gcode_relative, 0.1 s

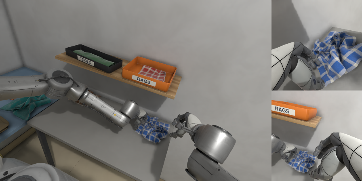R 533 -392 292, 20 42 -89, 98 -7 19, 36, tips 14 25 134, 24 76 135, 7 77 135, -12 77 131. L 708 -210 44, 3 0 -100, -97 25 -3, 42, tips 14 -21 134, 25 -80 136, 6 -79 135, -12 -80 131. Base. Camera 62 -352 752, 78 25 -57, 38 -91 13

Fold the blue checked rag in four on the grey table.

T2 G91 G1 X2.2 Y-0.4 Z-0.6 A0.0 B0.0 C-0.4 S41.9
